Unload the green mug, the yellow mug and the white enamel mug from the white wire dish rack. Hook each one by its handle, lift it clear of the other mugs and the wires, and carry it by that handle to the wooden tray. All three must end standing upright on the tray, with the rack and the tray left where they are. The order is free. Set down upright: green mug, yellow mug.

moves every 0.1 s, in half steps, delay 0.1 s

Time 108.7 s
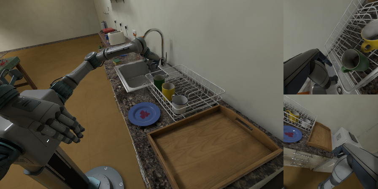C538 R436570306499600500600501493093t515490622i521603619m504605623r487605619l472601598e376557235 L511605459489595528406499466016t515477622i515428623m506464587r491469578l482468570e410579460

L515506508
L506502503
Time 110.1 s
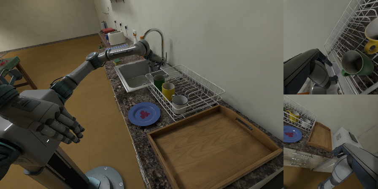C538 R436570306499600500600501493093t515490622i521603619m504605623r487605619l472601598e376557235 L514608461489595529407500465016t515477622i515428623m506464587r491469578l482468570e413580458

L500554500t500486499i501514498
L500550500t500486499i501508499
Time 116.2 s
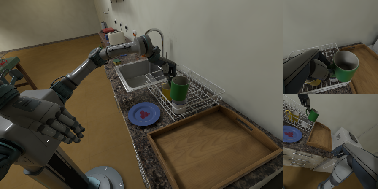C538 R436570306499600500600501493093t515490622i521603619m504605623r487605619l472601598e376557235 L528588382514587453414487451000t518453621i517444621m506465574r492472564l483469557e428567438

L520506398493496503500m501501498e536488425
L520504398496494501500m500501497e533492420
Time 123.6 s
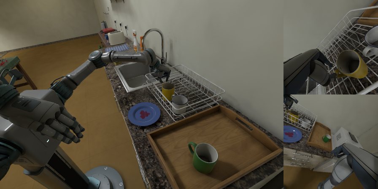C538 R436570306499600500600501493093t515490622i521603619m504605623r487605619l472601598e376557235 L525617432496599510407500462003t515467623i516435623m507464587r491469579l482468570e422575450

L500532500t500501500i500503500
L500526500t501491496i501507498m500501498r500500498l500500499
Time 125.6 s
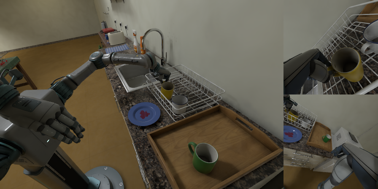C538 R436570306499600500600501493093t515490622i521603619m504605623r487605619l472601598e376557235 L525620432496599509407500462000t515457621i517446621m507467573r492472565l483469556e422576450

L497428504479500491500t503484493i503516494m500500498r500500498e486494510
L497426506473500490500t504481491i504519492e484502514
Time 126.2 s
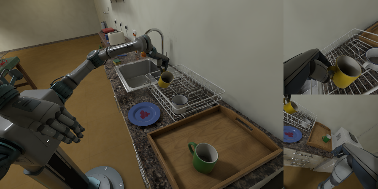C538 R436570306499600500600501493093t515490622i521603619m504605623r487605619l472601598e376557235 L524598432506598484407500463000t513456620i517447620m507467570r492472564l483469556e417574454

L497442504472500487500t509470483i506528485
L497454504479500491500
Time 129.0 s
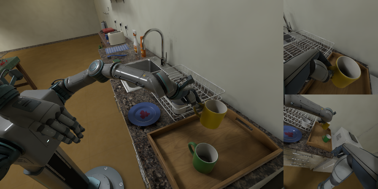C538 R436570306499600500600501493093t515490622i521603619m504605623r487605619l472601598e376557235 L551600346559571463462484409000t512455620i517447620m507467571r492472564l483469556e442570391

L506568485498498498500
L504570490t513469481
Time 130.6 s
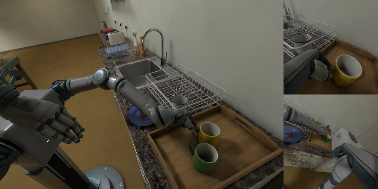C538 R436570306499600500600501493093t515490622i521603619m504605623r487605619l472601598e376557235 L549630342561570464465483408000t514456621i517447620m507467571r492472564l483469556e445579390

L497494508500498498500t500504499i499496501m501500500r499500500l501500500e480456471
L501494506t501517500i498484502m501500506r500499505l500499504
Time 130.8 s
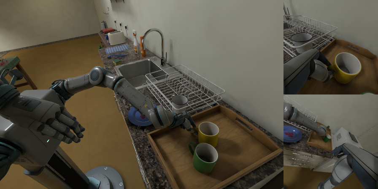C538 R436570307499600500600501493093t515490622i521603619m504605623r487605619l472601598e376557235 L548631342560571463464483408000t514457621i517445621m506467571r492472564l482469556e442572386

Lt501520500i498482502m500498509r500499505l500500506
Lt501515500i499488501m499498509r500498511l500500510
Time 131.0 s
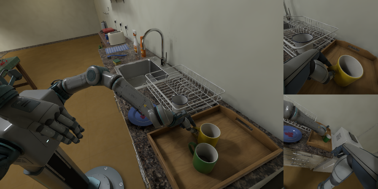C538 R436570306499600500600501493093t515490622i521603619m504605623r487605619l472601598e376557235 L548630343561570464465483408000t514460621i516443621m507467571r492472564l483469556e442570385

Lt501505500i500497500m499497506l500501508
Lt500500501m500499503l500499507
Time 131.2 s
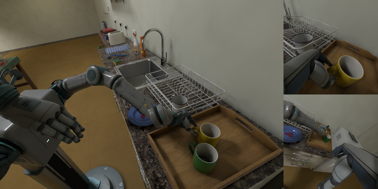C538 R436570307499600500600501493093t515490622i521603619m504605623r487605619l472601598e376557235 L548630344561570464465483408014t515476621i515428623m506465579r492471570l482469562e442570385

L498490502t500500501i500499500m500499503r499499503l500498505
L495476503i500499500l500499502
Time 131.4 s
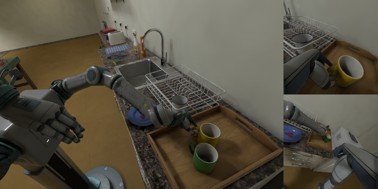C538 R436570306499600500600501493093t515490622i521603619m504605623r487605619l472601598e376557235 L548630343561570464465483408015t515476622i515429623m506464581r492470576l482469567e442570385

L493458505t500501500m500499502l500499502
L491442507m500500502l500500502
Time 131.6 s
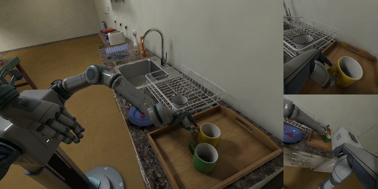C538 R436570306499600500600501493093t515490622i521603619m504605623r487605619l472601598e376557235 L548628344561570464465483408015t515476622i515428623m506464583r491469577l482468569e441569386

L486428510
L485416516502502502500e482460527
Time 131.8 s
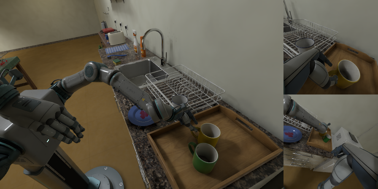C538 R436570306499600500600501493093t515490622i521603619m504605623r487605619l472601598e376557235 L547621344561570464465483408016t515477622i515428623m506463584r491469578l482468569e440565387

L485422528509508507500m500500502e482466538
L487436545515516510500
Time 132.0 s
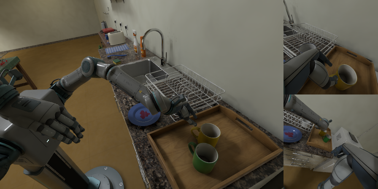C538 R436570306499600500600501493093t515490622i521603619m504605623r487605619l472601598e376557235 L545612346561571464464484408016t515477622i515428623m506464585r491469578l482468570e438560390

L490456553518520513500
L491474557520522515500
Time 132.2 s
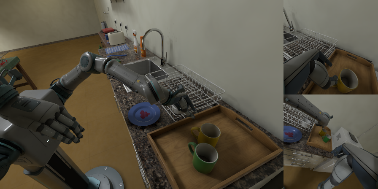C538 R436570306499600500600501493093t515490622i521603619m504605623r487605619l472601598e376557235 L543605351556575464460487409016t515477622i515428623m506464586r491469578l482468570e436557394

L493488556520522515500
L493496556522524516500
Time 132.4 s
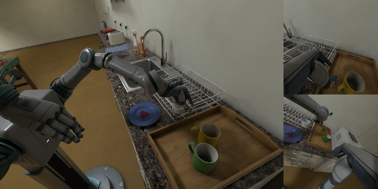C538 R436569306499600500600501493093t515490622i521603619m504605623r487605619l472601598e376557235 L542602357549580466453491412016t515477622i515428623m506464586r491469578l482468570e435555399

L494502554522524516500e499506542
L496502554520522515500e500510540
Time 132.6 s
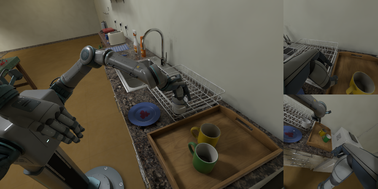C538 R436570306499600500600501493093t515490622i521603619m504605623r487605619l472601598e376557235 L541602361543584468447494415016t515477622i515428623m506464586r491469578l482468570e434554404

L496504554520522515500e499508534
L496504554522522516500e499506532
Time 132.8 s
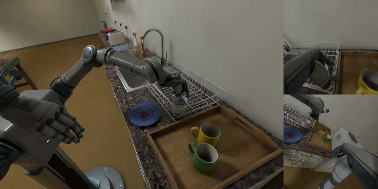C538 R436570306499600500600501493093t515490622i521603619m504605623r487605619l472602598e376557235 L540602369534590472438498421016t515477622i515428623m506464586r491469578l482468570e434555409

L494504552522524516500e500508528
L494502552522524516500e498508526
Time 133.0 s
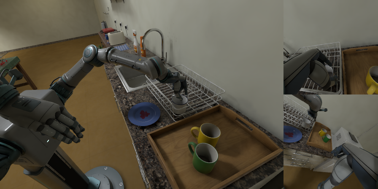C538 R436569306499600500600501493093t515490622i521603619m504605623r487605619l472602598e376557235 L539603375526594477432501427016t515477622i515428623m506464586r491469578l482468570e434556412

L496502554520522515500
L496502552520522515500
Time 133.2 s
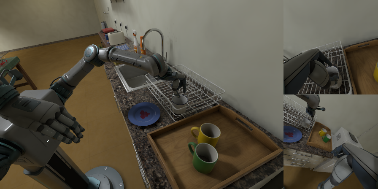C538 R436570306499600500600501493093t515490622i521603619m504605623r487605619l472601598e376557235 L539603381519597483425503434016t515477622i515428623m506464586r491469578l482468570e434557415

L494504552522522516500
L494504552522522516500
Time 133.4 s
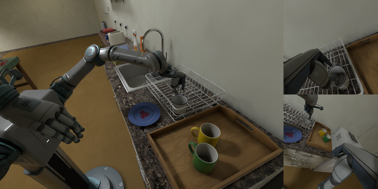C538 R436570306499600500600501493093t515490622i521603619m504605623r487605619l472601598e376557235 L538603387512599489419503441016t515477622i515428623m506464586r491469578l482468570e434558418

L494504552520524515500
L494504550520522515500
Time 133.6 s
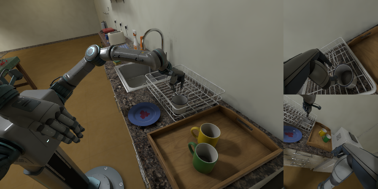C538 R436570306499600500600501493093t515490622i521603619m504605623r487605619l472601598e376557235 L537604393506600496414503449016t515477622i515428623m506464586r491469578l482468570e434558420

L496504542518518513500e502512514
L495502530513514510500
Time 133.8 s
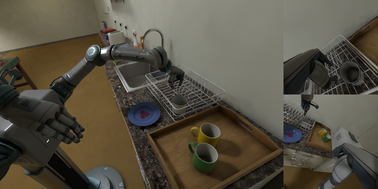C538 R436570306499600500600501493093t515490622i521603619m504605623r487605619l472601598e376557235 L536604399500600503410502457016t515477622i515428623m506464586r491469578l482468570e433559421

L497500518
L499500504502502500500
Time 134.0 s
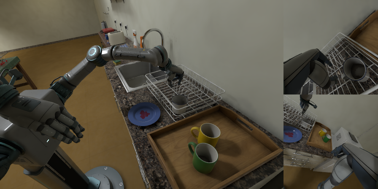C538 R436570306499600500600501493093t515490622i521603619m504605623r487605619l472602598e376557235 L536604402497600509408500462016t515477622i515428623m506464586r491469578l482468570e434561423

hold
hold
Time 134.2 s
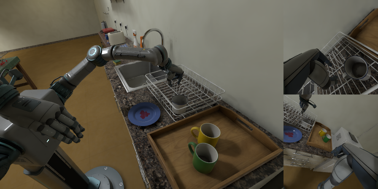C538 R436570306499600500600501493093t515490622i521603619m504605623r487605619l472601598e376557235 L536604403496599509407500463016t515477622i515428623m506464586r491469578l482468570e434561423

L500512500
L500526500
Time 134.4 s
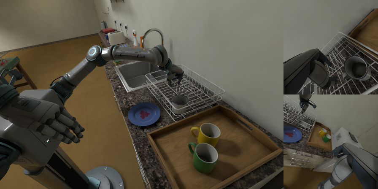C538 R436570306499600500600501493093t515490622i521603619m504605623r487605619l472601598e376557235 L536604403497599510407500463016t515477622i515428623m506464586r491469578l482468570e434561423

L500542500500498500500
L500554500t500494500i500505500
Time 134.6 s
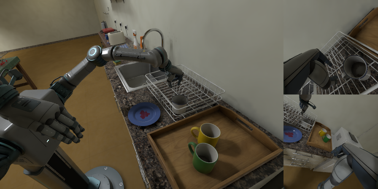C538 R436570306499600500600501493093t515490622i521603619m504605623r487605619l472601598e376557235 L536607403497599510407500463016t515477622i515428623m506464586r491469578l482468570e434561424

L500556500t500488500i501511499
L500552500t500488500i501512499e505518509
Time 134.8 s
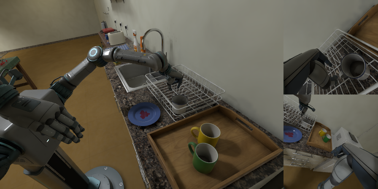C538 R436570306499600500600501493093t515490622i521603619m504605623r487605619l472601598e376557235 L536613403496599510408500462015t515476622i515429623m506464586r491469578l482468570e434562424

L500548500t500498499i500503500
L500544500t501489496i501511498m500501498r500501497l501500499
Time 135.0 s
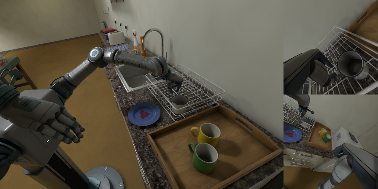C538 R436570306499600500600501493093t515490622i521603619m504605623r487605619l472601598e376557235 L536619403496599510408500462002t515468622i516437622m506464586r491469578l482468570e435564425

L500536500t500497500i500503499m500500501r500500499l500499501
L498526498t500498501i500501500m500500501
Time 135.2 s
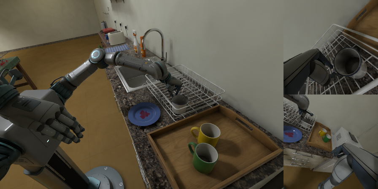C538 R436570306499600500600501493093t515490622i521603619m504605623r487605619l472601598e376557235 L536622403496599510408500462001t515467622i516438622m506464586r491469578l482468570e435565425

L498516500t501493497i502509497m500500499r500500499l501500500
Lt502480491i504522491m500502496r501501496l501501497
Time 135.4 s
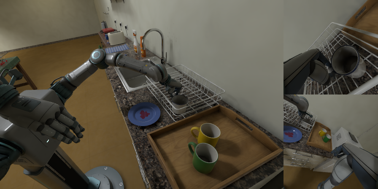C538 R436570306499600500600501493093t515490622i521603619m504605623r487605619l472601598e376557235 L535627403496599509408500462000t515464622i516442622m506464587r491469578l482468570e435566425

Lt503477489i505526489l502501496
Lt503477488i504523488m500502496r500501496l502501496
